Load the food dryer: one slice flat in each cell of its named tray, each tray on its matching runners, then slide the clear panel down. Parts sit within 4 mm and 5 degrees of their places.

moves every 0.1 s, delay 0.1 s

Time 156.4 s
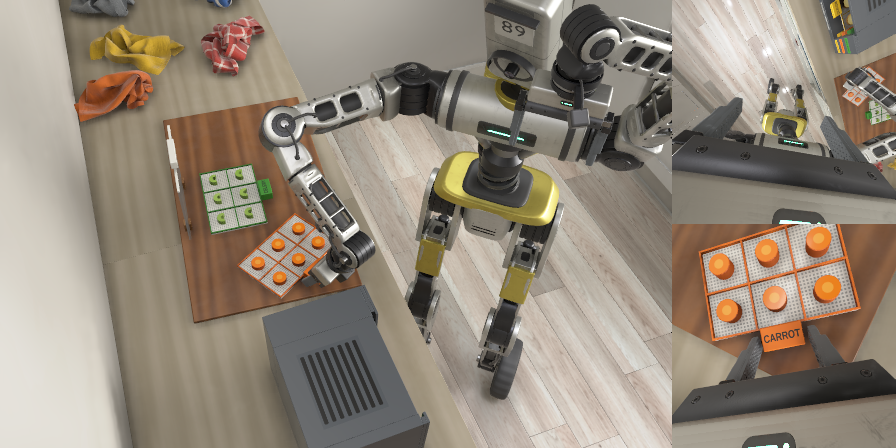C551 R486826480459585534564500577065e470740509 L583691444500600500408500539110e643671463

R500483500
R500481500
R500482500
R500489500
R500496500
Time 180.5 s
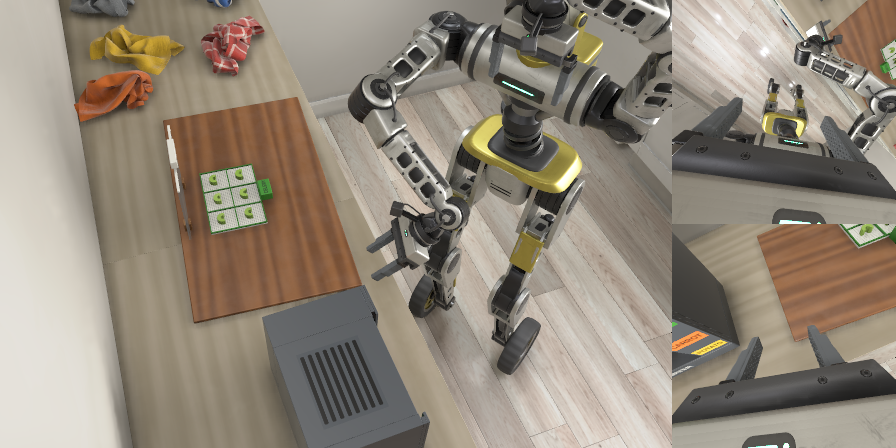C551 R515804473427568492490501599065e515734528 L579691482500600500422500563110e643671484

R458501548501498501500e463488546
R458501547501497501500e468489548
R458501547e469497555
R458500547500498501500e471507563
R458502548500498501500e475519573
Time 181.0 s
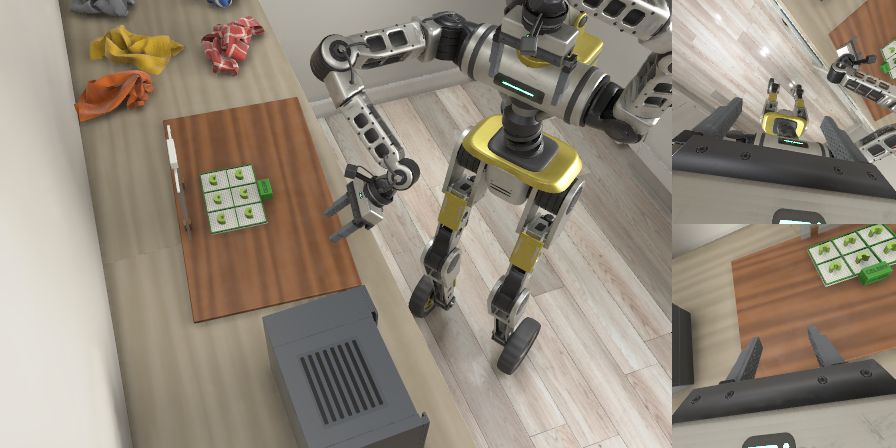C551 R492804499427567489485500599065e496729555 L580691482500600500422500563110e643671484

R458502548500498501500e483518577
R457501548500498502500e493514575
R458501547500497502500e502513573
R459502546500497501500e509511570
R463503541500498501500e513507558
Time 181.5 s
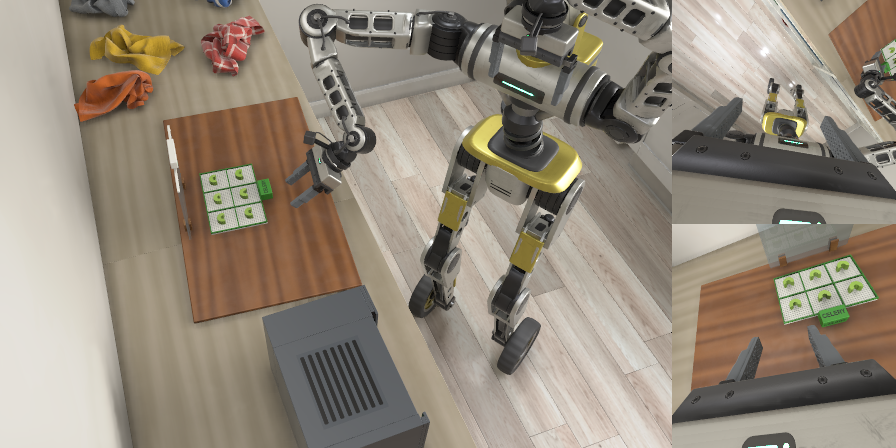C551 R469805525426566484479500598065e489737595 L579691482500600500422500563110e643671484

R469505535500498501500
R476511527500498501500
R482518521
R488523513500499501500
R494523506
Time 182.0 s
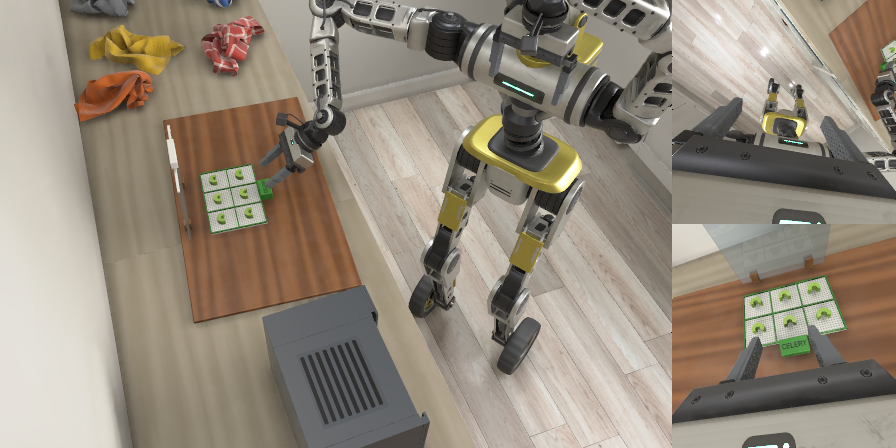C551 R453810543426565482476500597065e495740617 L580691482500600500422500563110e643671484

R499516502
R500508501
R500503500
hold
hold
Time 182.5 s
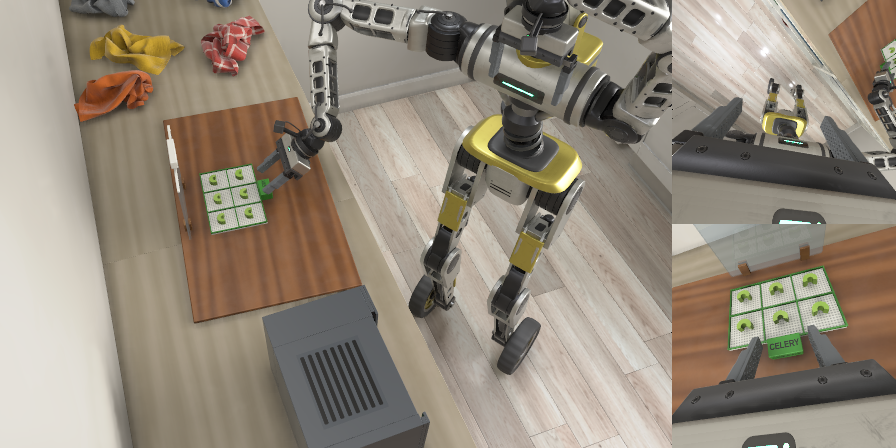C551 R452817545426564481475500597065e495742615 L580691482500600500422500563110e643671485

hold
hold
hold
R500499499
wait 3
R500513499
R500524498
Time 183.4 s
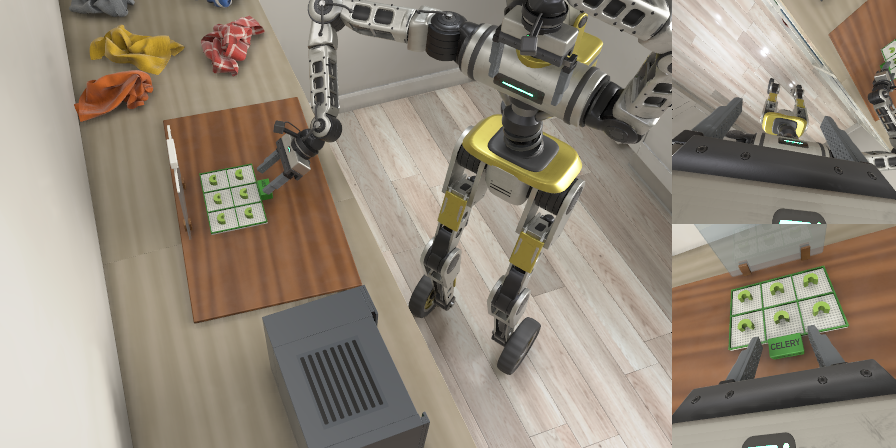C551 R452817544426564481475500597065e495742615 L579691482500600500422500563110e643671485

R500520498
R500510499
hold
R501501500
R501500500500500499475
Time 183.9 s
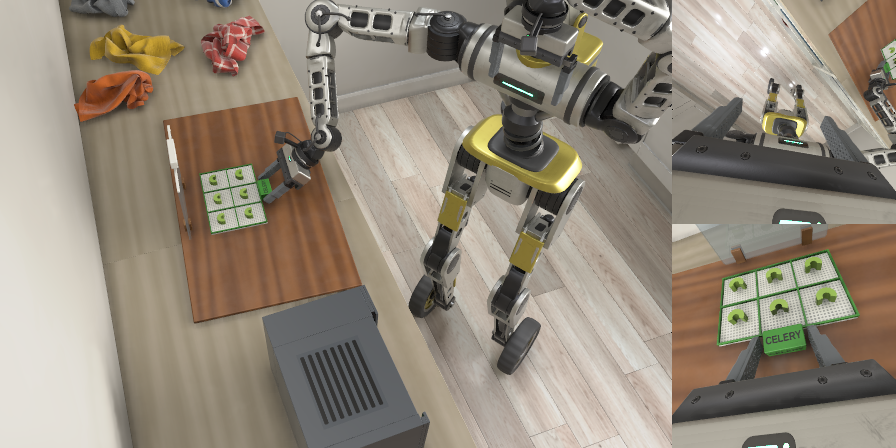C551 R452825544426564481475500597065e493744610 L580691482500600500422500563110e643671485

hold
hold
hold
R500499500
R500494500
R500487500
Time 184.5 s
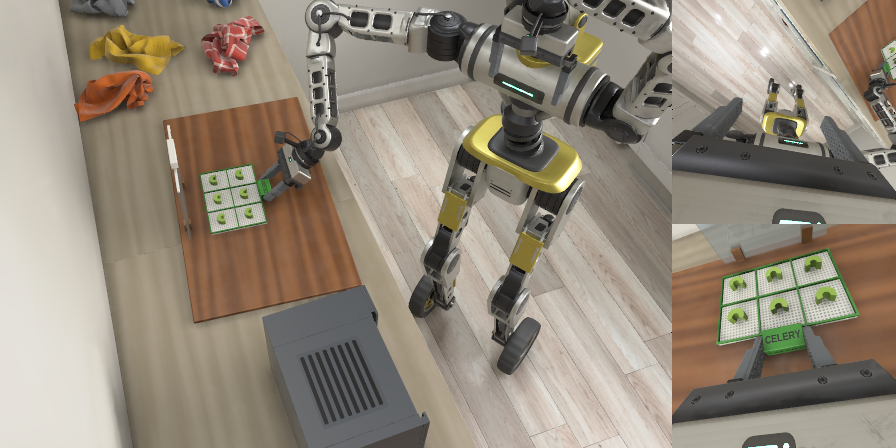C551 R452825544426565481475500597052e493744611 L579691482500600500422500563110e643671484

R499479499
R500474500
R500472500
R500474500
R499475500
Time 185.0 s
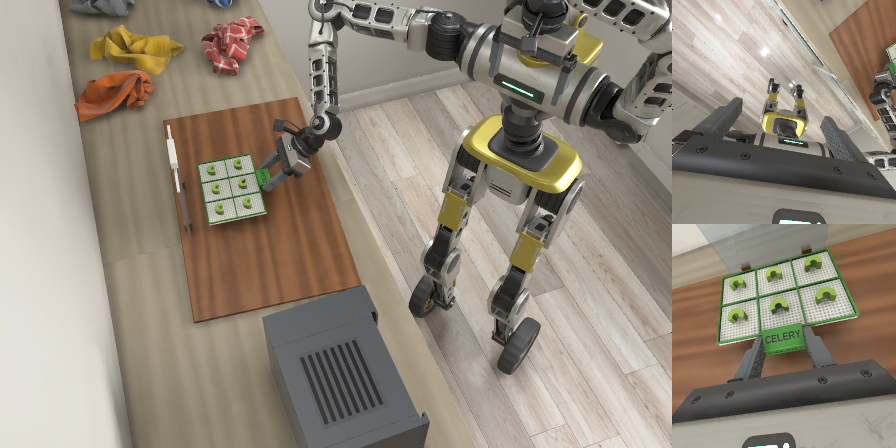C551 R452814544427565481475500597052e495741616 L579691482500600500422500563110e643671484

R499475500
R500476500
R500478500
R500478499
R500479500
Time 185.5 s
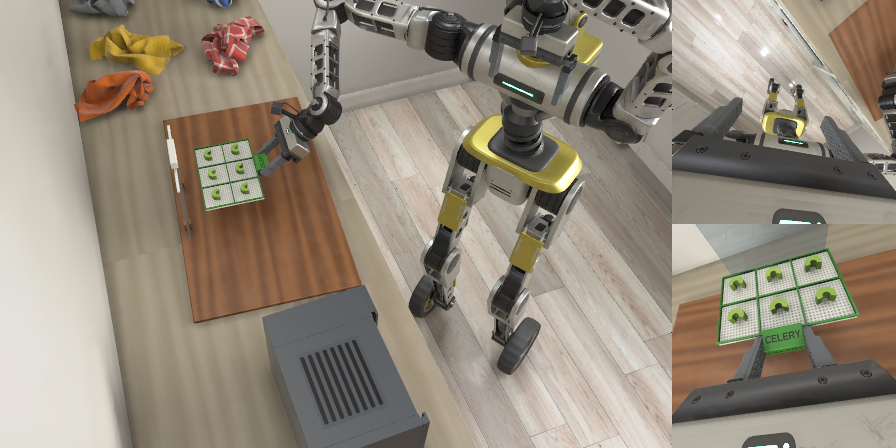C551 R452801544426565481475500597052e498740622 L579691482500600500422500563110e643671485

R500479500
R499479500
R500479500
R500479500
R500479500
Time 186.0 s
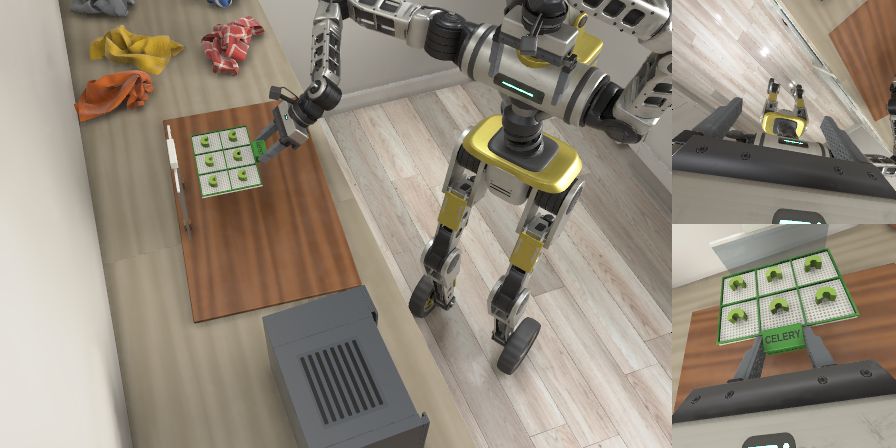C551 R452789544426565481475500597052e500739625 L579691482500600500422500563110e643671485

R500479500
R500479500
R500479500
R500478500
R500479500500500501500
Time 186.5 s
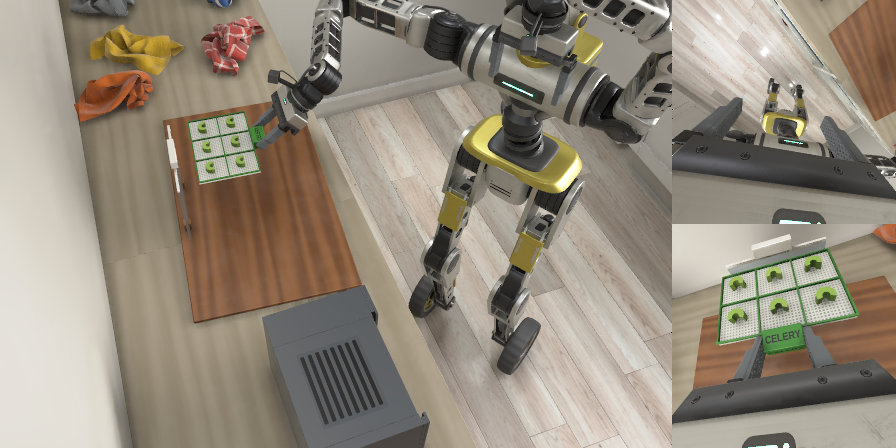C551 R452778544426565481475500597052e500738626 L579691482500600500422500563110e643671485

R500481499
R500485499
R500492500
hold
hold
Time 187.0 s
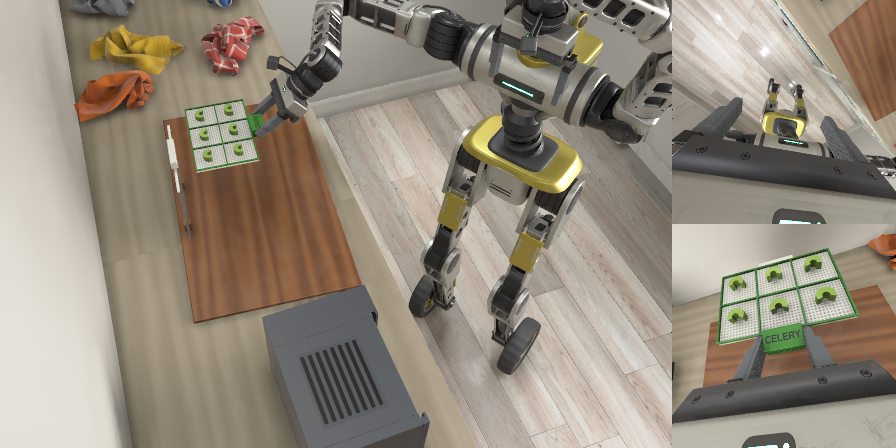C551 R452769544426565481475500597052e500738626 L579691482500600500422500563110e643671485

B501500501
B501500507
B502500519
R500499499 B503500533
R500499498 L501500499 B505500546
B506500556
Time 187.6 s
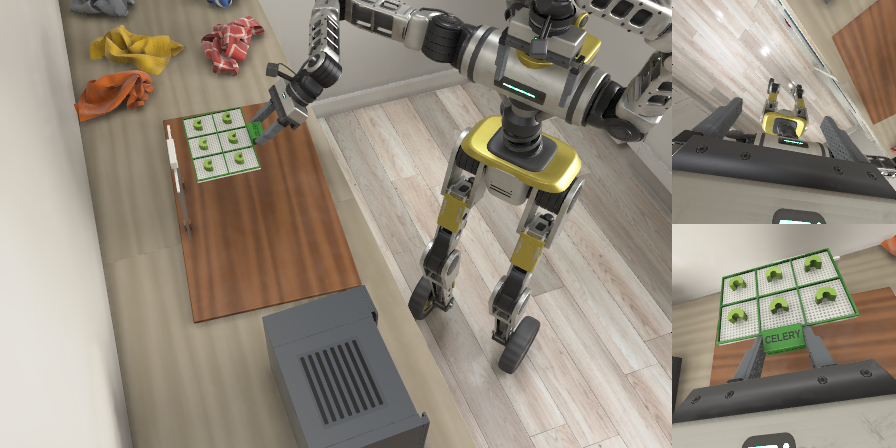C551 R453769534427565477470500595052e496738619 L583691480500600500419500558110e646671486

R501500499 L501500499 B507501564
B507501569
R501499499 B507500573
B507500574
B508501571
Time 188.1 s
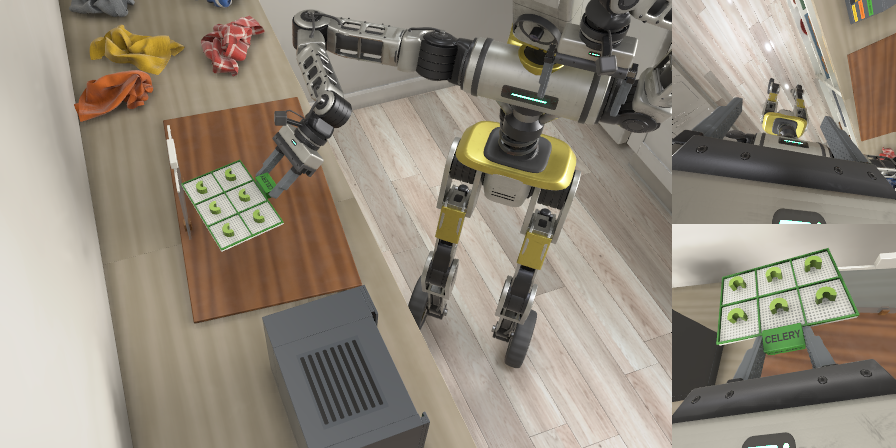C551 R462769492435565460447500585052e484737585 L602691471500600500407500536110e662671492

B507501566
B506500559
B505500549
R499499502 B504500537
B502500524
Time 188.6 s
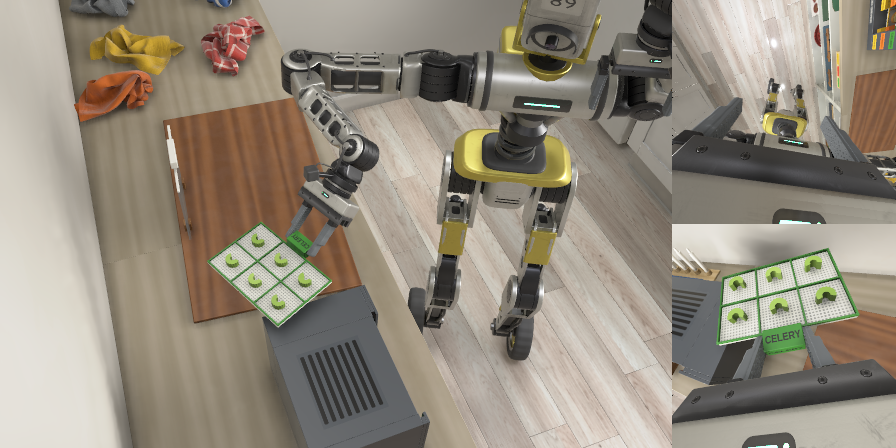C551 R481769454447565446428500570052e480737549 L622691468500600500401500513110e675671503

R499499501 B501500511
R499500502499500500500 L499500501
R499500501
hold
L500500500
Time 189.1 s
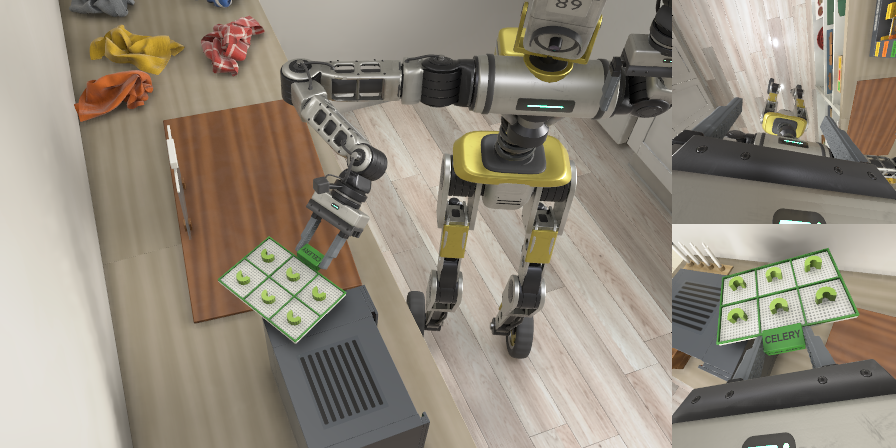C551 R485769449449564443425500567052e480738544 L625691468500600500400500509110e677671505

hold
hold
R504500499
R509499498500498500500
R516499496500497500500
R521499495499496500500
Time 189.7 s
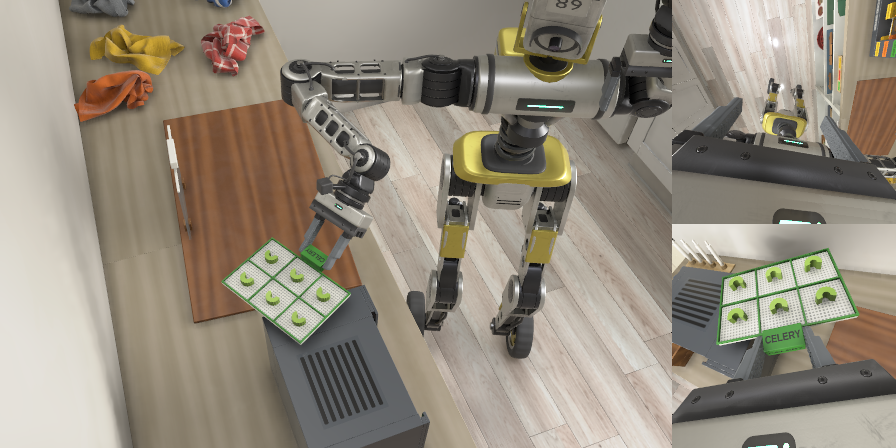C551 R488769448450565442424500565052e480737543 L625691468500600500400500509110e677671505

R524499494499496501500
R524498494500496501500
R523498494500496500500
R522499494500497500500
R520499494500498500500
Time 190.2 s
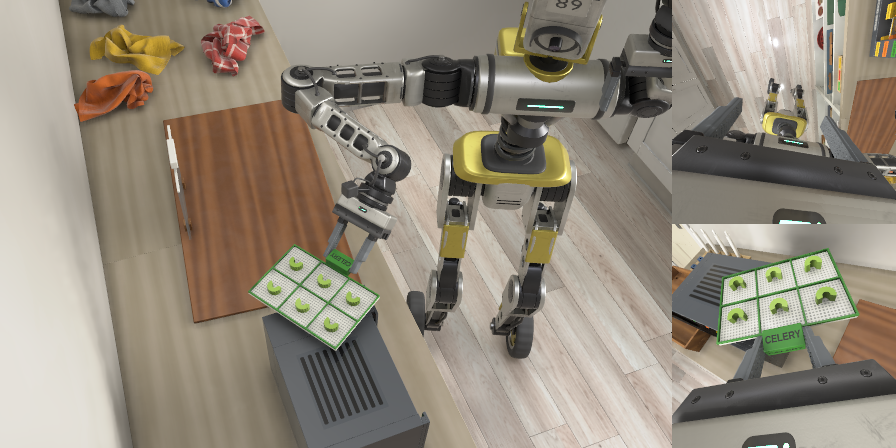C551 R500769444454564439420500560052e480735536 L625691468500600500400500509110e677671505

R520499494500498500500
R519499494499498500500
R519499494499498500500
R518499495500498500500
R518499495500498500500
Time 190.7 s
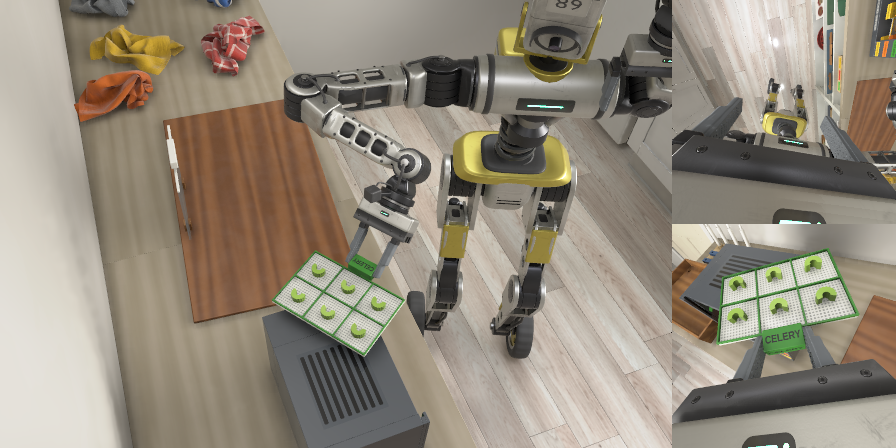C551 R511768441457564437418500557052e482733526 L625691468500600500400500509110e677671505

R518499494e506493483
R518499494e507493482
R517499494500499501500e507494483
R517499494
R517498494499499500500
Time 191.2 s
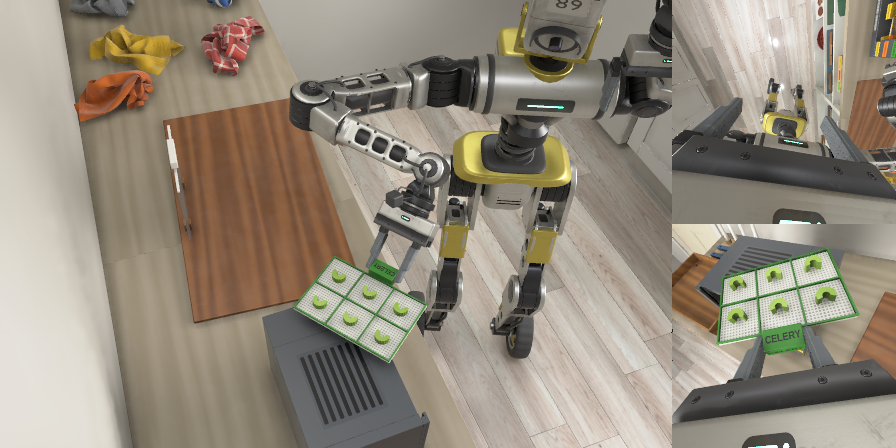C551 R521768438458564436416500555052e486730517 L625691468500600500400500509110e677671505

R518499494
R518499494500499500500
R518499493500499500500
R518499493
R518500493
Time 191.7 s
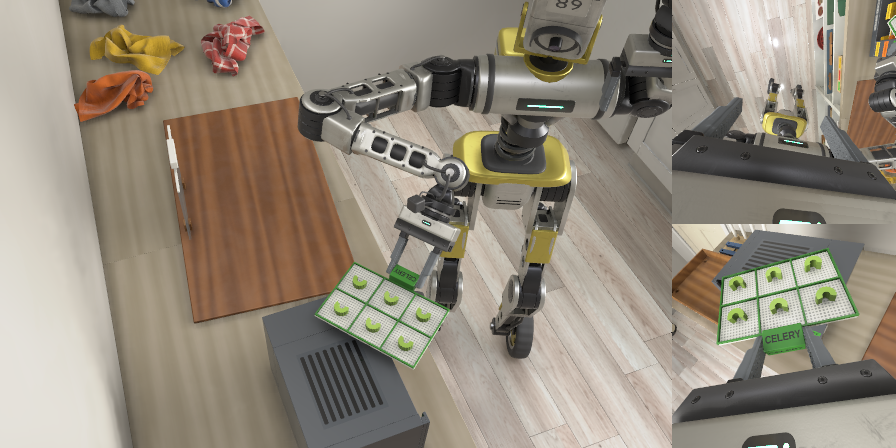C551 R531768434459565436416500554052e491728507 L625691468500600500400500509110e677671505

R518500493
R519499493
R520499493
R520499492e516494483
R521499492
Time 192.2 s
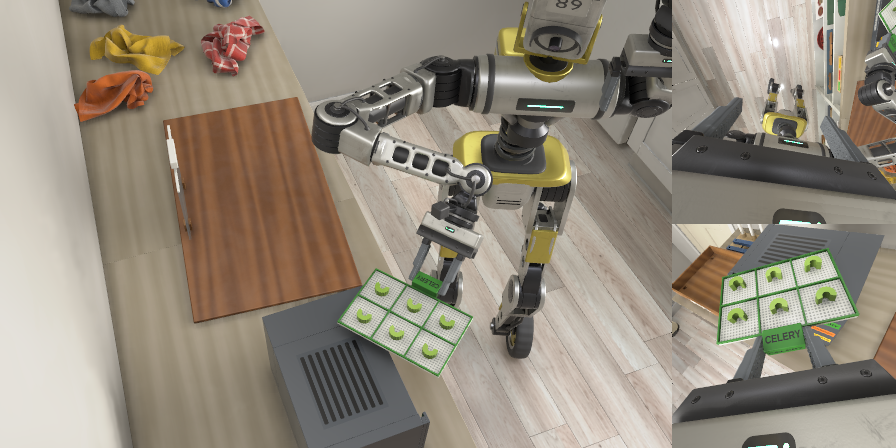C551 R541768430459565436416500554052e498727497 L625691468500600500400500509110e677671505

R522498491
R523499491499501500500
R524499490
R526500489500502500500
R526501489500502500500
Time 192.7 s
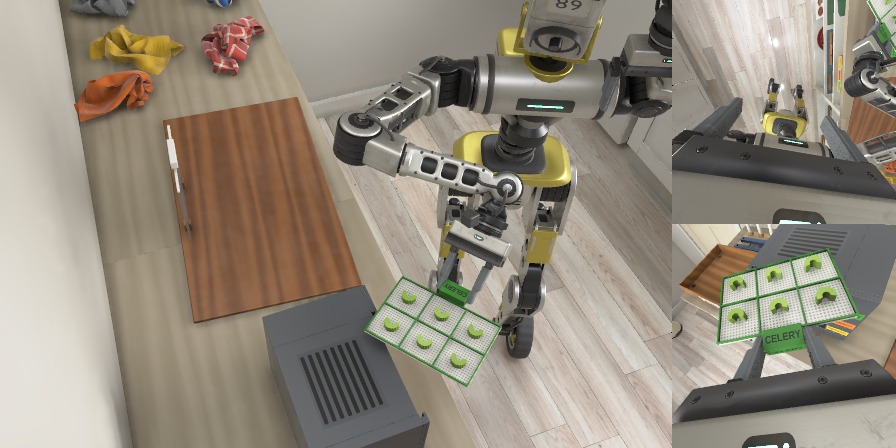C551 R554767425458564436417500555052e509725487 L625691468500600500400500509110e676672505

R525502489499503500500
R525502489499504500500
R523503489500504501500
R521505490500505501500
R518507491499506500500
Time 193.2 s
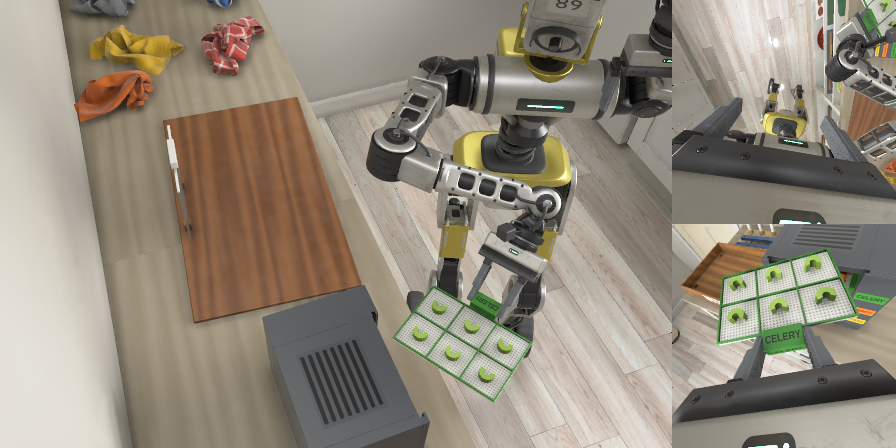C551 R567769419453564440421500561052e524726478 L625691468500600500400500509110e676672505

R515508491499507500500
R512509492500508500500
R509510493500509500500
R506511494499510500500
R503512495499510500500
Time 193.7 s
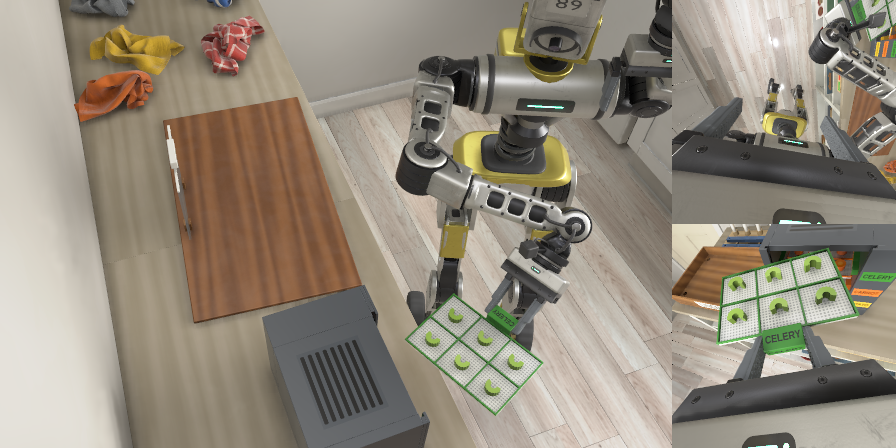C551 R574774414444565448432500573052e538730472 L625691468500600500400500509110e676672505

R500513496500511500500e517505497
R498514497500512500500e519503497
R495516498499512501500e516504498
R492517499499512501500e512506499
R490516500500513500500
